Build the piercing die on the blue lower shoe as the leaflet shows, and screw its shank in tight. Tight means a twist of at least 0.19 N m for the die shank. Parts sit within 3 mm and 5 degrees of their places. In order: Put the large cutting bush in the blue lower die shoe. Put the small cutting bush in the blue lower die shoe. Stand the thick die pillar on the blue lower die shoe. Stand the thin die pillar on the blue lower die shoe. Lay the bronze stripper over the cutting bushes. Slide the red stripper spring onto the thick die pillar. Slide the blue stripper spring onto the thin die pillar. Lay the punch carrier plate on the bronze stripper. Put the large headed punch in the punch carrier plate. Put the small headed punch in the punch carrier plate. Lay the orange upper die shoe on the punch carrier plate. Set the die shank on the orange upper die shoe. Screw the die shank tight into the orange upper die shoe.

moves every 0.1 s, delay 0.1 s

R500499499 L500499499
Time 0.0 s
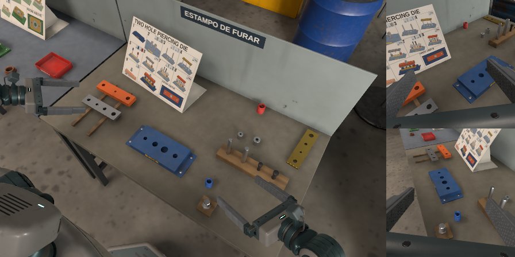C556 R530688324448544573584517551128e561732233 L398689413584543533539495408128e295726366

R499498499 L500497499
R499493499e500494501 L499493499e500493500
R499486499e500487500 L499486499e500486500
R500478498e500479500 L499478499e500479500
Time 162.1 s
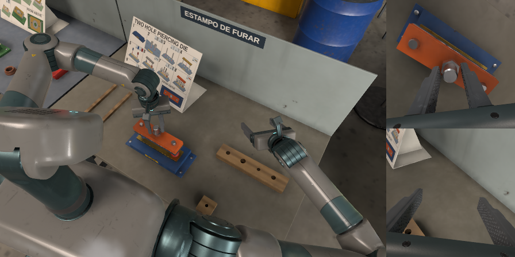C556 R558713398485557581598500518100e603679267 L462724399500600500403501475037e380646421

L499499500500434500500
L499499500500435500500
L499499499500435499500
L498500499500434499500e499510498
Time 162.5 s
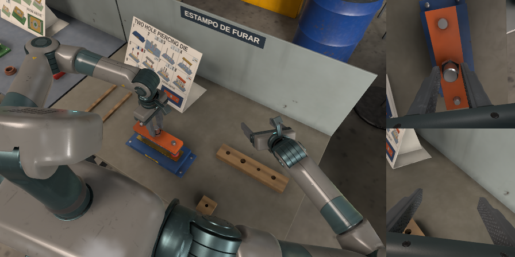C556 R558713398485557581598500518100e603679267 L462724399500600500451500413037e380650421

L498500499500434500500
L499499499500434500500
L499499499500434500500
L499499499500434500500e499508499
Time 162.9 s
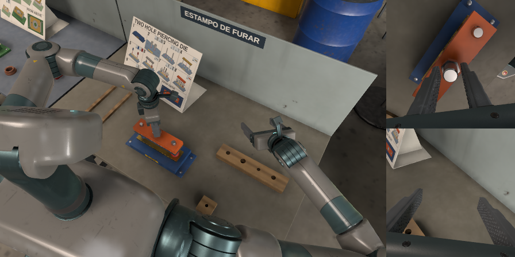C556 R558713398485557581598500518100e603679267 L462725399500600500529500404037e380653420

L499500499500434499500
L498499500500434500500
L498499500500434500500
L499499500500434500500
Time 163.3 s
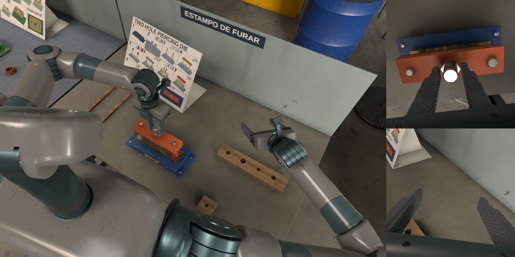C556 R558713398485557581598500518100e603679267 L462725398500600500590500455037e379657420

L499500499500434500500e501510498
L499500499500435500500
L499500499500449500500
L499499499500470500500
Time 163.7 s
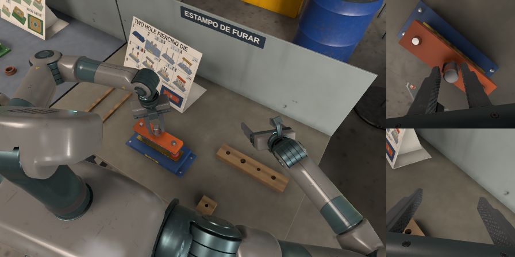C556 R558713398485557581598500518100e603679267 L462725399500600500594500534037e379660419

hold
L498499499501497500474
hold
hold
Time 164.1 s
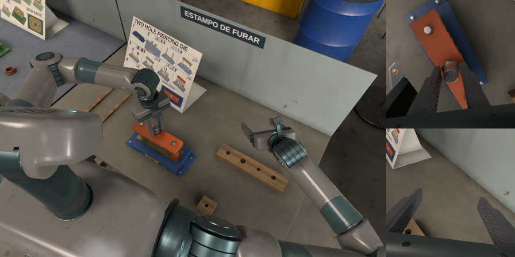C556 R558713398485557581598500518100e603679267 L462725399500600500582500558024e379662418

hold
L499500499500501500500
L499500499500515500500
L499500499500536500500
L498500499500554500500
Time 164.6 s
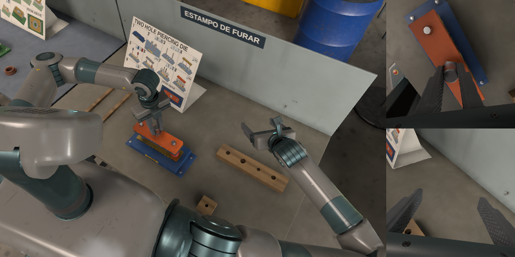C556 R558713398485557581598500518100e603679267 L462725399500600500584500554024e379662418

L498500499500563500500e499487503
L498500499500566500500
L498500499500566500500
L498500499500566500500
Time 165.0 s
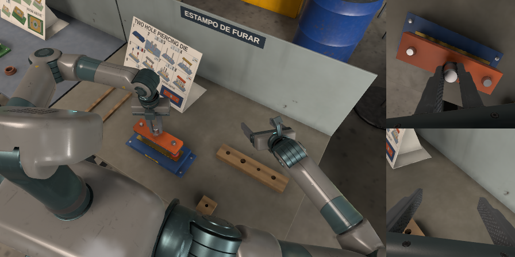C556 R558713398485557581598500518100e603679267 L462725399500600500599500486024e379658419

L498500499500566500500
L498500499500566500500e501489502
L498500499500566500500
L498500499500566500500
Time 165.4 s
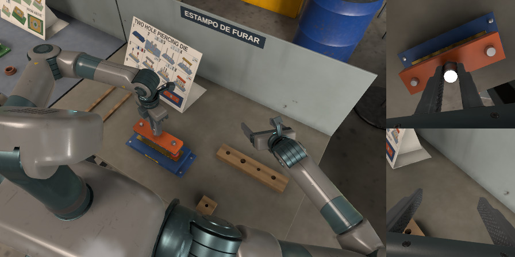C556 R558713398485557581598500518100e603679267 L462725399500600500558500419024e380654420

L498500499500566500500
L498500499500566500500e500489502
L498500500500566500500
L498500500500566500500
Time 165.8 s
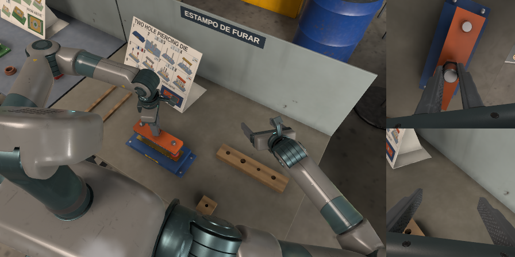C556 R558713398485557581598500518100e603679267 L462725398500600500481500402024e380651421

L498500500500566500500
L498500500500566500500
L498500500501566500500e502490501
L498500500501566500500
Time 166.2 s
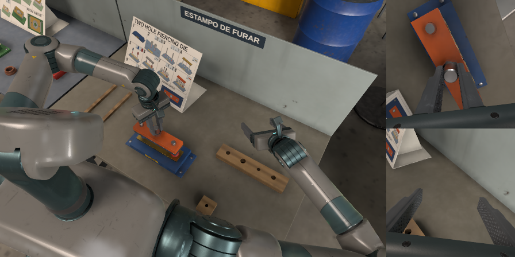C556 R558713398485557581598500518100e603679267 L462725398500600500416500446024e380648421

L498500500500566500500
L498500500500565500500
L498500500500566500500
L498500500501566500500e502490501
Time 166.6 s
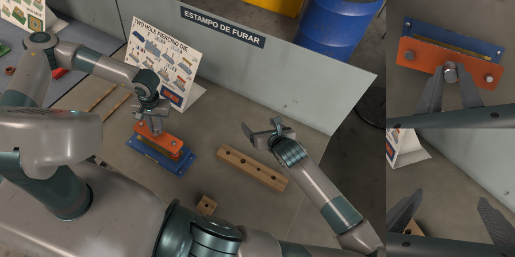C556 R558713398485557581598500518100e603679267 L462725398500600500403500524024e381644421

L498500500501566500500
L498500500501566500500
L498500500501566500500
L498500500500552500500
